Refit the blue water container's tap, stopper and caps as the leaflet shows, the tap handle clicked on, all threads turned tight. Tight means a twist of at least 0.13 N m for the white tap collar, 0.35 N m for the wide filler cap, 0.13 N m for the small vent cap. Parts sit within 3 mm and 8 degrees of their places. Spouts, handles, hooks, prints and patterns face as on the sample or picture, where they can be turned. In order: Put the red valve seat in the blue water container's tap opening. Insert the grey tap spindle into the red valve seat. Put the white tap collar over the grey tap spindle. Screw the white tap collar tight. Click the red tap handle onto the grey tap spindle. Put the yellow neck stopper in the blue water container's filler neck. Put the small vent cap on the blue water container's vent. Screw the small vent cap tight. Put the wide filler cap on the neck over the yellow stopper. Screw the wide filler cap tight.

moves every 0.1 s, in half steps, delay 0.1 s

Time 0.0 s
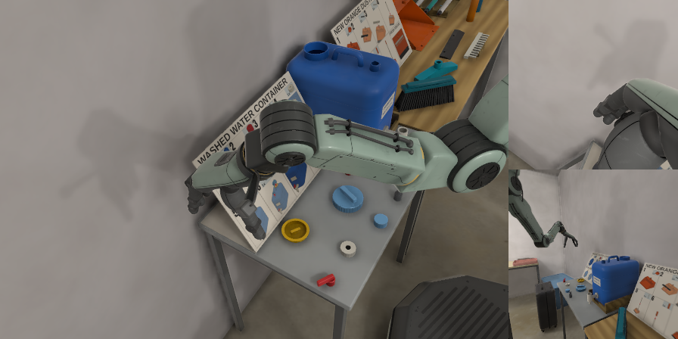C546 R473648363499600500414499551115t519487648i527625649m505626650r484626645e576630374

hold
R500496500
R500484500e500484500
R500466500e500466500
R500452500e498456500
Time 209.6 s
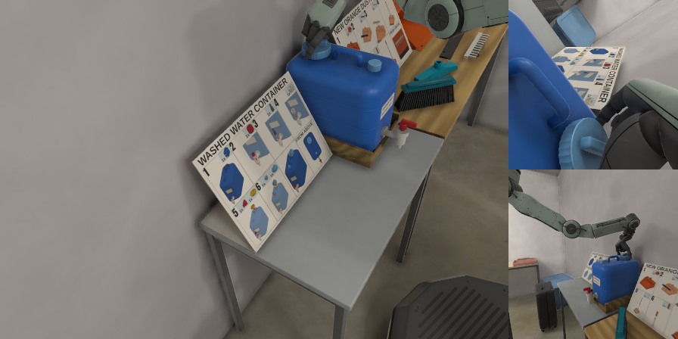C546 R531661528473594521439500421052t519509649i520607650m508552585r487548575e600614469

R497500495500556500500m500500496r500501497
R497500495502560500500m500500496r500501497
R496500497500562500500
R496500497500560500500m500500497r500501497
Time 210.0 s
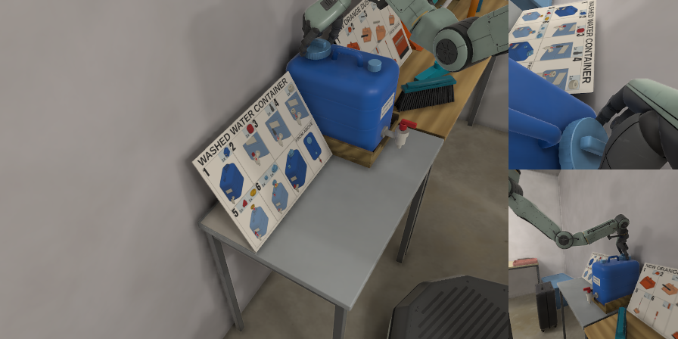C546 R531661528485594530411500455051t519509649i520607650m508552579r487549571e604628458

R496500499496560499500
R496500501492558500500m500501498r500501498
R495500503484554501500
R497498505480550500500m500501499r500502499
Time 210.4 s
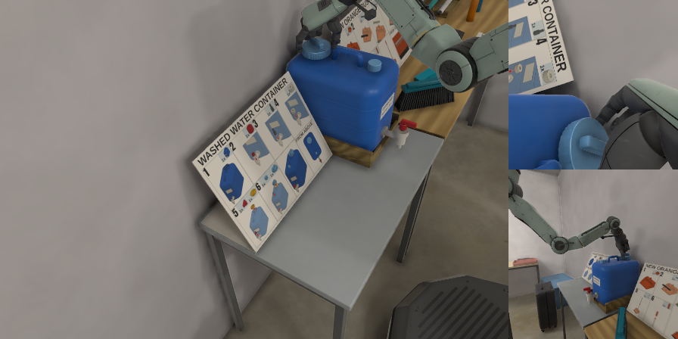C546 R530661528499596529400499499052t519509649i520607650m508553577r487550568e604635449

R497498504484538501500
R499500504489524502500
R500500502493512503500
hold
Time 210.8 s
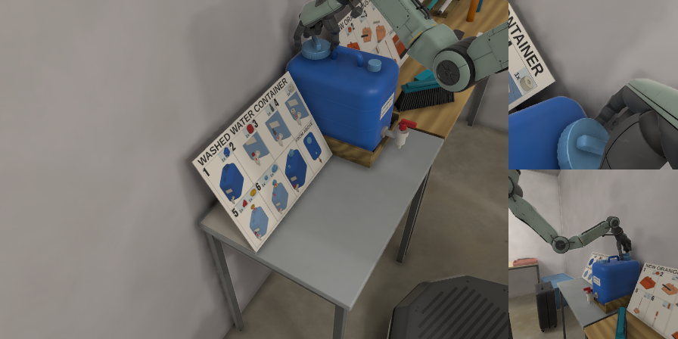C546 R530661528504598517403500524052t519509649i520607650m508554576r487552567e602635449

R500500500500500500500
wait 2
Rt500509500i500490500
Rt500499500i500499500
Ri500501500
hold
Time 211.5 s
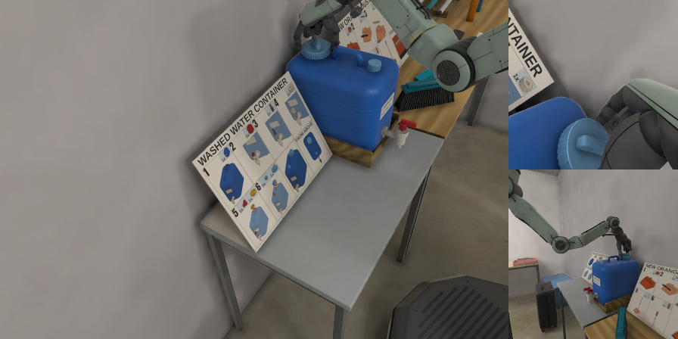C546 R530661528504598517403500524055t519507649i520608650m508554576r487552567e602635449

Rt500499500i500501500
Ri500501500
Rt500495500i500505500m500500501r500500501
Rt500492500i500506500m500499506r500498505
Rt500494500i500504500m500500507r500499506
Ri500499500m500500507r500499506
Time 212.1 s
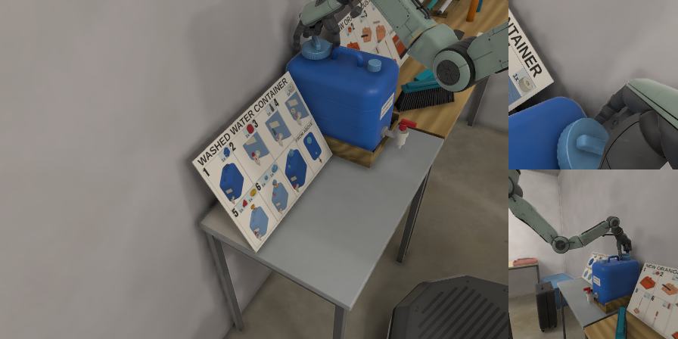C546 R530661528504598517403500524065t519500649i520615650m508553581r487550572e602635449

R500500500502494498500m500500507r500499506
R500500498506486499500m500499506r500498505
R503500496513474499500r500498504
R503502496519458498500r500499502
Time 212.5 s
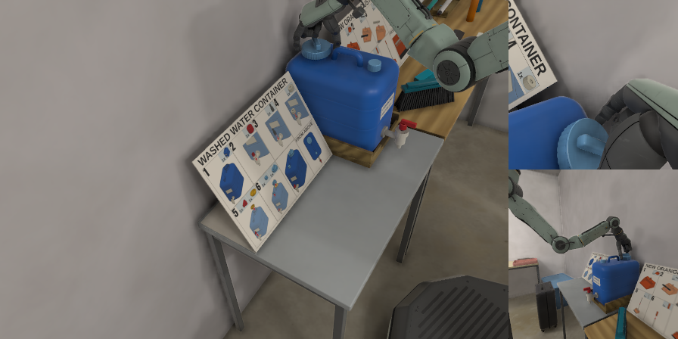C546 R530661528503598521401500517064t519499649i520613650m508552588r487549578e602635449

R503500496518448500500
R504500499514446501500
R504500501508444502500
R505502503504440501500
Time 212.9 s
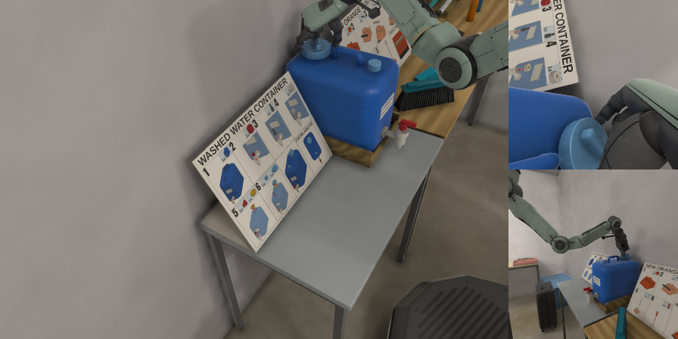C546 R531661528493594532403500478064t519499649i520613650m508552589r487548579e604634450

R504502503500438500500
R504500503500438500500
R504498503500440500500
R504498503500444500500
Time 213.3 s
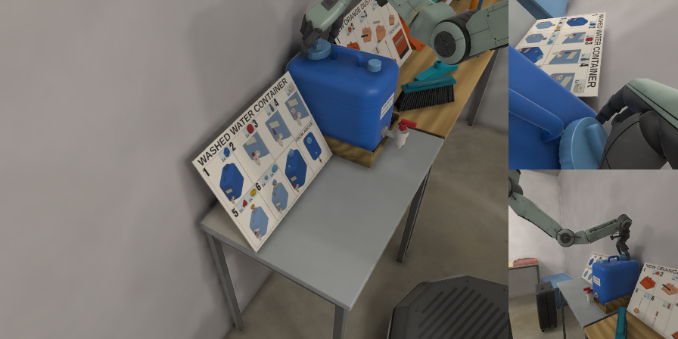C546 R531661528478594527424500436064t519499649i520613650m508552589r487548579e603625460

R503498505502448502500
R503500505503450507500
R504500503504454509500t500504500i500495500
R504500501505466507500t500506500i500494500
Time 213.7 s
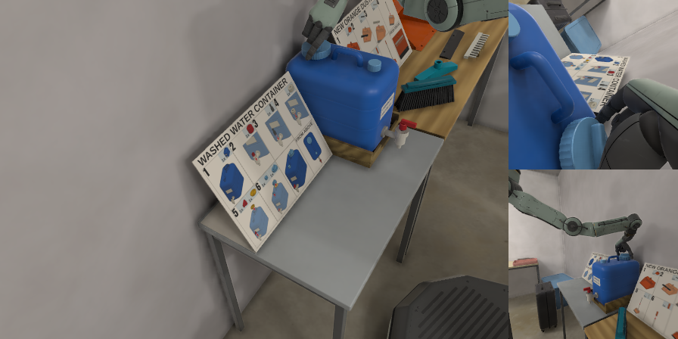C546 R531661529465592517455500411064t519499649i520613650m508552589r487548579e599610471

R502500500503480505500i500494500
R500500500502492502500t500505500i500498500
Rt500505500
R502500500500500500500t500505500
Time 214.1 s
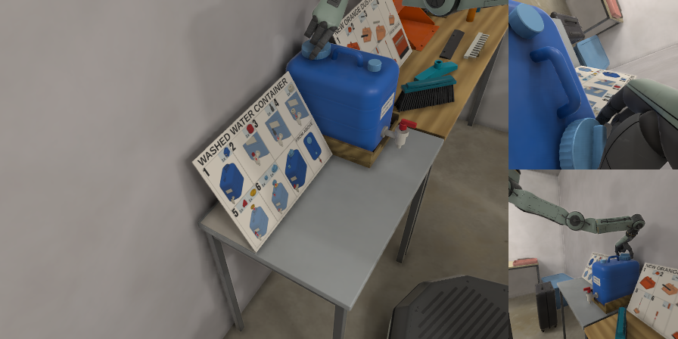C546 R531661528460591514467500406054t519507649i519608650m508552589r487548579e598603474

R500500500498504498500t500501500
R498498500497514493500t500505501i500491501
R496498497496526491500t501511500i501484501m500500497r500500497
R496500497496540491500t501517499i501480500m500500496r500500496
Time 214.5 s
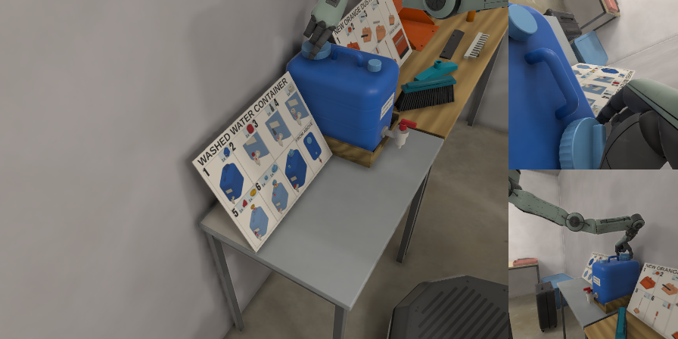C546 R531661528464592515460500408052t519508649i520607650m508552589r487548579e598604474

R498500498495550493500m500500496
R498500498496552497500m500500496r500500497
R498500498500550500500m500500496r500500497
R498500498502540500500m500500496r500500497
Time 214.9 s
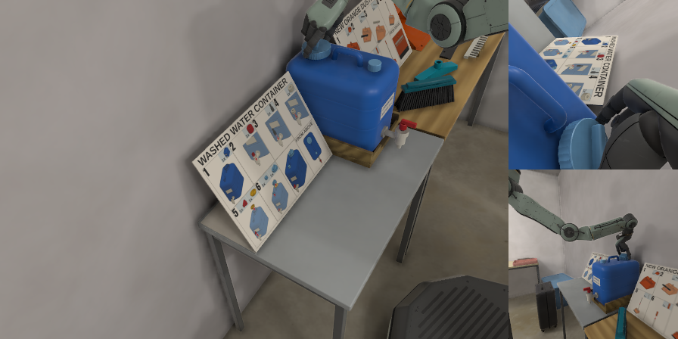C546 R531661528477594525427500432051t519509649i519606650m508552583r487548574e602621464

R498500500500526500500m500500496r500501497
R500500500500512500500m500500496r500501497
hold
Rm500501498r500501497
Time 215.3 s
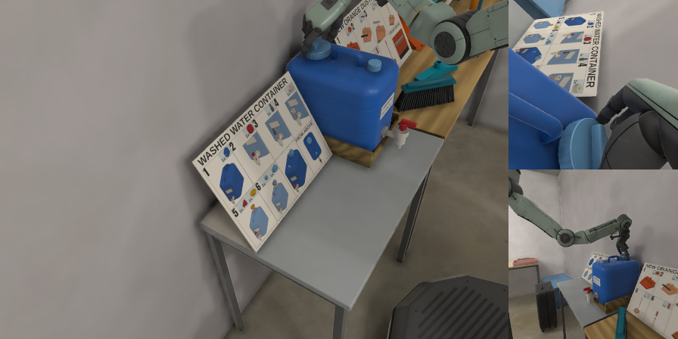C546 R531661528480594528419500441051t519509649i519606650m508552578r487549570e603625460

hold
hold
Rm500501499r500502499
R502500502
hold
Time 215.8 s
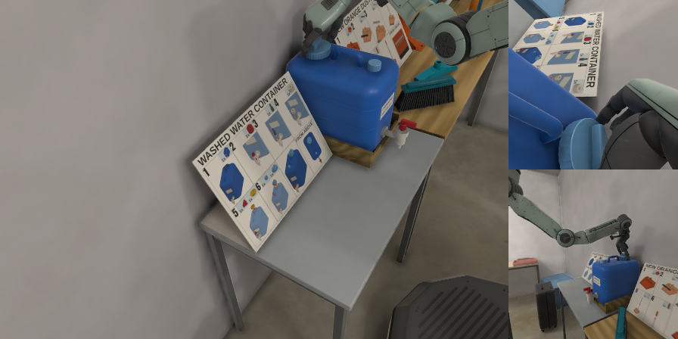C546 R531661528480594528419500441052t519509649i519606650m508554576r487552567e603625460

hold
R502500500500510500500
R500500500500522500500
R498502498500538498500
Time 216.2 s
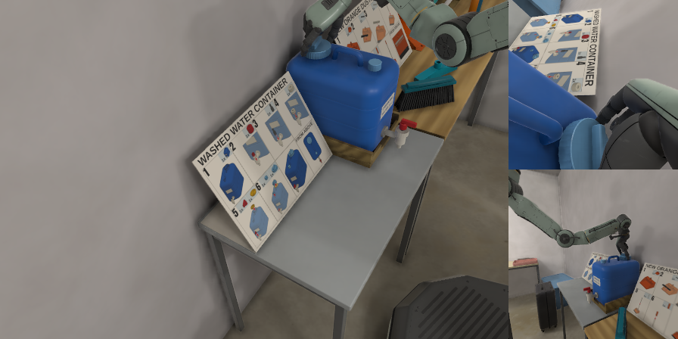C546 R531661528481594528416499446052t519509649i519606650m508554576r487552567e603626460

R496502497500552498500
R496500497498556500500
R496500499498554500500
R498500502496542499500
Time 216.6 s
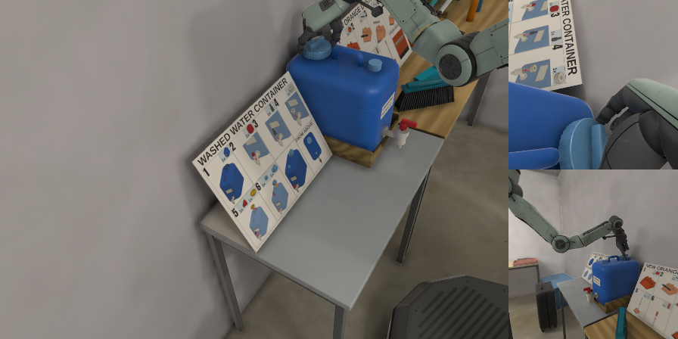C546 R531661528493595532402499481052t519509649i519606650m508554576r487552567e604633452

R498500502494528499500
R500500502
hold
R500500500500500500500
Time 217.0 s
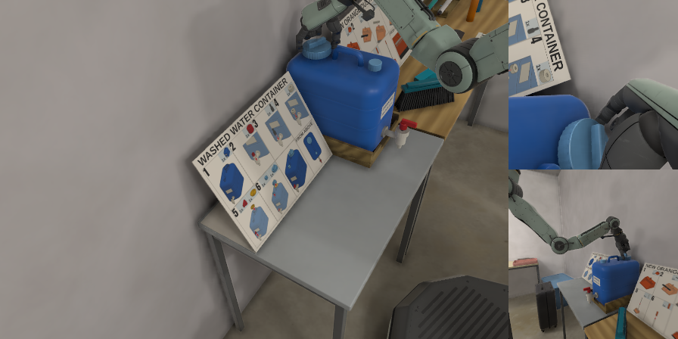C546 R531661528499595530400500498052t519509649i519606650m508554576r487552567e604636448

hold
R500500500500502500500
R500500502496506499500
R500500502492514498500
R499500504488524500500
